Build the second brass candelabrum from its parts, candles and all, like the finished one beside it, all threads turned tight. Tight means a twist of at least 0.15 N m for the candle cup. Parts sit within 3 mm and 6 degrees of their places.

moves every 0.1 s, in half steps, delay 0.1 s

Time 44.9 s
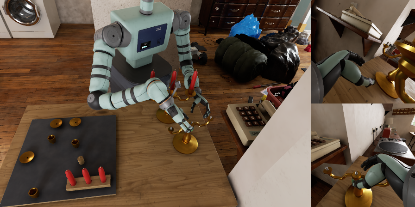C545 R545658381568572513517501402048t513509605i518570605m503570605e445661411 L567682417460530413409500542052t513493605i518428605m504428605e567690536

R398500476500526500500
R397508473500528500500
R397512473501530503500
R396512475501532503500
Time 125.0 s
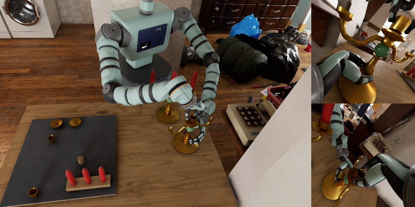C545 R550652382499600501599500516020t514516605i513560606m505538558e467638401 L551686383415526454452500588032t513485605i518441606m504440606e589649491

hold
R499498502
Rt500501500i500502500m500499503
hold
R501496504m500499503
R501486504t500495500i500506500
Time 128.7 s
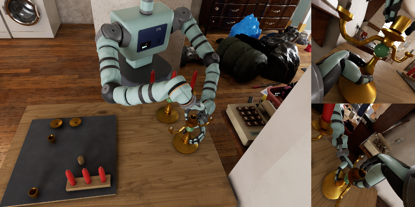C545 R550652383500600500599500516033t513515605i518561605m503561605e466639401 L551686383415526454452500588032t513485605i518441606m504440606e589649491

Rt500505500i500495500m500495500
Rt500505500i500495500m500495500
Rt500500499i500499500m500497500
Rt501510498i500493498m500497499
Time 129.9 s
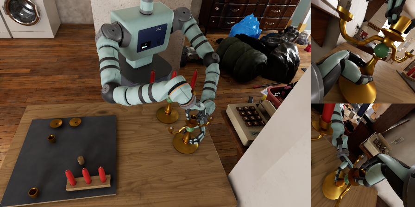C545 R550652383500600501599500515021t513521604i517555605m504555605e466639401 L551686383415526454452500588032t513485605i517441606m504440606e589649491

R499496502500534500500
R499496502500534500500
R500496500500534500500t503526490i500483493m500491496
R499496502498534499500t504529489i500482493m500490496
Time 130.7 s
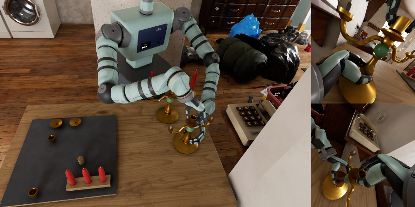C545 R550652383500600500593500464021t510521604i518554605m503555605e462639401 L551686383415526454452500588032t512484605i517440606m504440606e589649491

R497496501500534500500
R497496501499534502500
R500496500499534502500t509529489m500489495
R499496502500534500500
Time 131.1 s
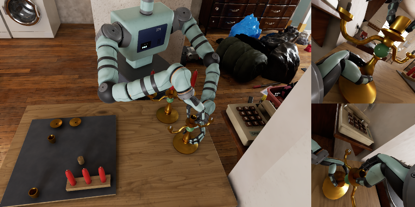C545 R550652383500600500581501441021t509521604i518554605m503556605e463637400 L551686383415526454452500588032t512484605i517440606m504440606e589649491

R497496501500534500500
R497496501500534500500
R497496501499536502500
R497496501499536502500e524494504
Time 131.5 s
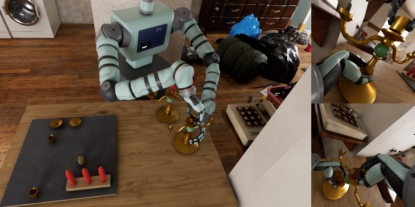C545 R550652383500600501563500423020t510522604i518554605m503555605e465635400 L551686383415526454452500588032t512484605i517440606m504440606e589649491

R497496501498534499500t510529488m501490496
R499496502498534499500
R497496501499536502500
R497496501500532500500
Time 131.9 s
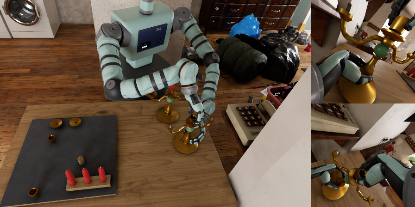C545 R550652382500600500541500409020t510522604i518554605m503555605e469634400 L551686383415526454452500588032t512484605i517440606m504439606e589649491

R497496501500520500500
hold
hold
R497496503500500500500t511529488m501489496
Lt503480495
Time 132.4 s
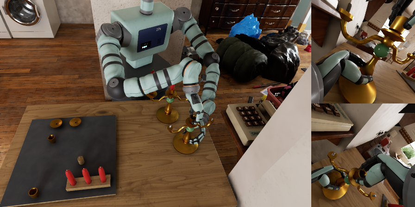C545 R550652382500600500530500405020t510522604i518554605m503555605e472632401 L551686383415526454452500588032t512484605i517440606m504439606e589649491

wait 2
Rt509525491i499485494m500490496
Rt504511498i499493498m500496499
Rt499500500i500501500m500501500
Rt500499500
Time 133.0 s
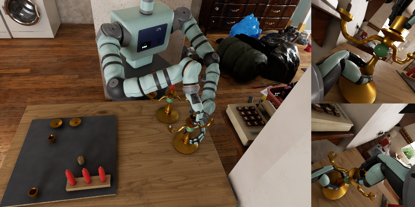C545 R550652382500600500531500405021t511521604i519554605m503556605e472632401 L551686383415526454452500588032t513484605i517440606m504439606e589649491

Rt500499500i500502500m500502500
Rt501498500i499502500m500502500
Rt501496500i499504500m500504500
Rt502491500i499510500m500509500
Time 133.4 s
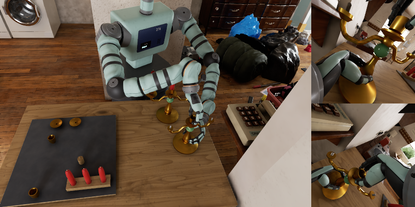C545 R550652382500600500530500405027t510519604i518558605m503558606e472632401 L551686383415526454452500588032t513484605i517440606m504439606e589649491

Rt502493500i500510500m500507500
Rt501496500i500506500
hold
hold
hold
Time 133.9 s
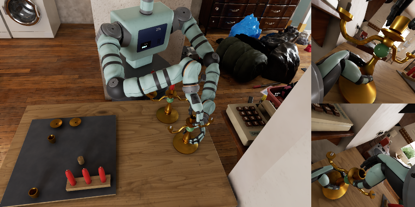C545 R550652382500600500530500405042t512512604i518567605m503566606e472632401 L551686383415526454452500588032t513484605i517440606m504440606e589649491

hold
R499470502500502500500t501496500i500504500m501505500
R492446504t501491500i500509500m501510500
R456460504499502496500t500488500i500511500m500512500
R417488501499502489500t500491500
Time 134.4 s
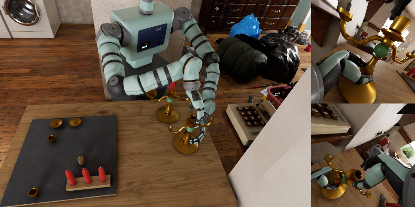C545 R549647382500600500529500404048t513509605i518570606m504570606e472628400 L551686383415526454452500588032t513484605i517440606m504440606e589649491

R396508501500504487500
R392520501502504488500i500502500e385530503
R393524504502504488500e381532514
R394524502500506487500e378526524
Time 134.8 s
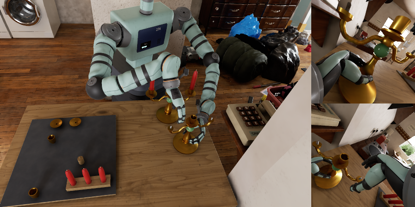C545 R530648382509600500527498404065t513500605i518578606m503578606e450632398 L551686383415526454452500588032t513484605i517440606m504440606e589649491

R392526501500506487500e374520535
R394526502502504488500e374514548
R393524504502504488500e373510562
R393524504500504487500
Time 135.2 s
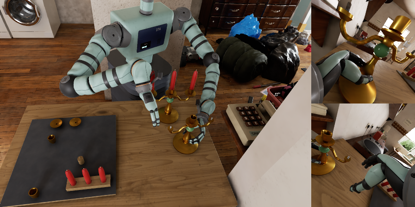C545 R507654382519598500524495403066t513500604i518579606m503578606e421636406 L551686383415526454452500588032t513484605i517440606m504440606e589649491

R395526504500504487500
R396526502499504489500e404522596
R396524502499504489500e424544605
R395526504499506489500e438556614
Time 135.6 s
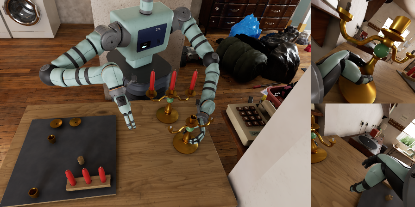C545 R484660382530596500521493402066t513500604i518579606m503578606e396638425 L551686383415526454452500588032t513484605i517440606m504440606e589649491

R394526506499510489500e452556617
R393526510500512487500e466552619
R394526514499514489500e477544617
R395526517499518489500e487536612
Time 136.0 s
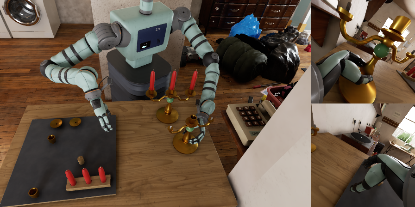C545 R461665383539592497514491401066t513500604i518579606m503578606e384650451 L551686383415526454452500588032t513484605i517440606m504440606e589649491

R396528521501524490500e494530612
R399526529501528490500e506528606
R406524534499532489500e514524602
R415522539499534489500e520520596
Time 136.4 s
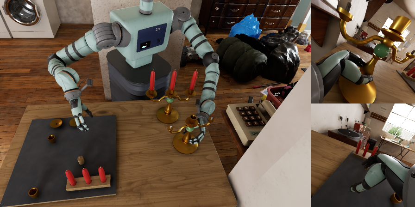C545 R438671387545589490497490401066t513500604i518579606m503578606e383656476 L551686383415526454452500588032t513484605i517440606m504440606e589649491

R427518541501536492500e526518585
R435514541500536494500e529516575
R440514541500536494500e534516569
R442512539500536494500e536516563 Lt501483496i500511497
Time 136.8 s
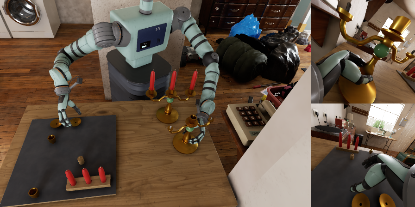C545 R421675394547585477470491405066t513500604i518579606m503578606e388660496 L551686383415526454452500588032t513484605i517440606m503440606e589649490

R444512540500536494500e538514557 Lt501481496i500512497
R444512540500536494500e539512553 Lt501480495i500513496m500508497
R444510540501536492500e539510547
R444510540501536492500e539510541
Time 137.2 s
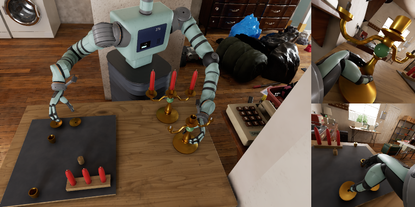C545 R408678402543583464445493417066t513500604i518579606m503578606e396663509 L551686383415526454452499588032t513485605i518441606m503440606e589649490

R444512540500536494500e540512537
R444512540500536494500e540512531
R447514537500534494500
R452520530500532494500
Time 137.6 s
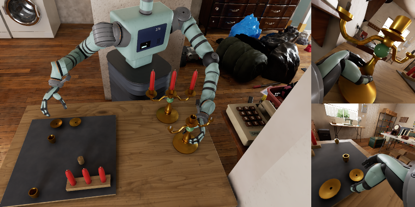C545 R395681410537580453424497435066t513500604i518579606m503578606e405665518 L551686383415526454452499588032t512485605i518441605m503440605e589649490

R473530510499522496500
R496534492499510497500
R505522491500504500500
hold
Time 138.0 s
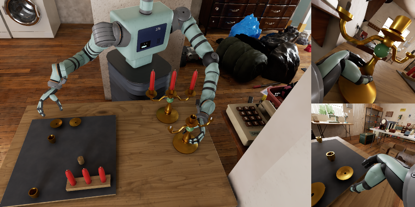C545 R389687412532579447414500448066t513500604i518579606m503578606e411669518 L551686383415526454452499588032t512485605i518441605m503440605e589649490

hold
hold
R499496502
Rt500498500i499503500m500489498
Rt500494500i497507500m501470485
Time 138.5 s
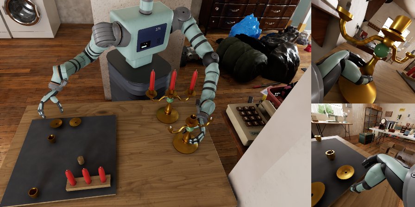C545 R389688411531579447414500449066t513500604i518579606m503578606e412670518 L551686383415526454452499588032t512485605i518441605m503440605e589649490

Rt500491499i495509498m502463469
Rt500492499i496507498m502469464
Rt500495499m501486473
hold
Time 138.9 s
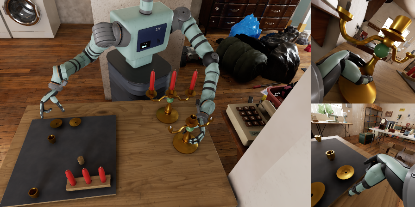C545 R389688411531579447414500449060t513491604i513588604m505539574e412670517 L551686383415526454452499588032t512485605i518441605m503440605e589649490

Rm500498494
Rm500500496
R504500493t500505501i500490502
R512506477t500510501
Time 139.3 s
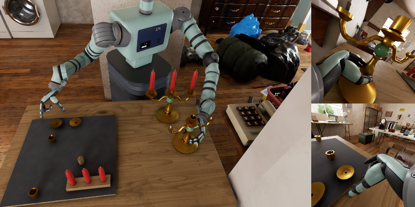C545 R389688411531579447414500449060t513490603i513589604m505536564e412670517 L551686383415526454452499588032t512485605i518441605m503440605e589649490

R517510468t500508502i500487502m500500499e484508473
R520510465t500502500i500498500e475500475
R519510470t500502500i500498500e481500476
R514508477t500514501i500489501m500500498e486502480
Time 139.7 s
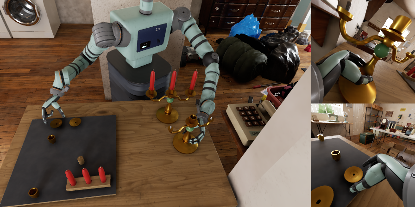C545 R393691404531579447414500449047t513497605i513578606m505537562e409672512 L551686383415526454452499588032t512485605i518441605m503440605e589649490

R511502487t500501500i500501500m501500500
R506498496t500502500i500498500
Rt500495499i500507499m500500501
R499496504500498500500
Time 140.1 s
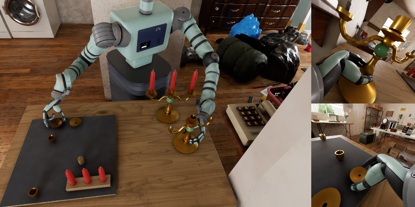C545 R395692401531579447414500449041t513502605i513575606m506537562e407673509 L551686383415526454452499588032t512485604i518441605m503440605e589649490

hold
hold
R501498503t500504500i500496500e497496501
R502500501499502497500e493494502
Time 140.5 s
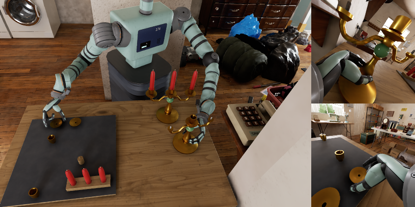C545 R395692401532579448414500448045t513500605i513579606m505537562e407672509 L551686383415526454452499588032t512485604i518441605m503440605e589649490

hold
Rt500503500i500496500 Lt503479495i499512497m501507498
Rt500503500i500496500
Rt500503500i500496500
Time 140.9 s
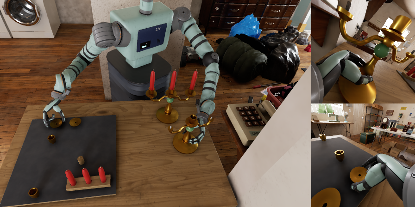C545 R395693401532578447414501449038t513504605i513573606m505537562e406672510 L551686383415526454452499588032t513485605i518441605m503440605e589649490

Rt500503500i499496500
Rt500503500i499496500
Rt500499500i500500499
Rt501504500i501496500m500500499
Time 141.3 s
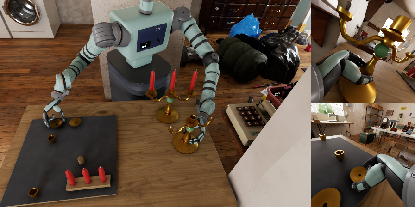C545 R395693401532578447414501449034t512506605i512570606m505537562e406672510 L551686383415526454452499588032t513485605i517441605m504440605e589649490

Rt501508500i501492500m500500497
hold
Rt500510499i501491499m500500497
Rm500500497
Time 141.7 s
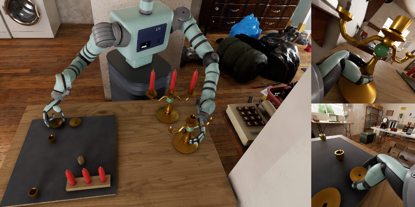C545 R395693401532579447414501449033t513507605i513569606m505537560e406672510 L551686383415526454452499588032t513485605i517441605m504440605e589649490

R501494504
R501476504i500491499m500500497e478482501
R504454501500498500500e465472499
R518436496500490500500
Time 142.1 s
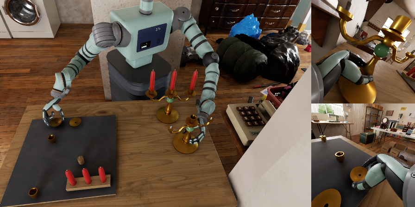C545 R395690401532579447414501449032t512508604i513569605m505537556e404670510 L551686383415526454452499588032t513485605i517441605m504440605e589649490

R535428491500482500500m500500498
R556434485500474500500
R570446480500468500500
R575450477498464499500m500501498
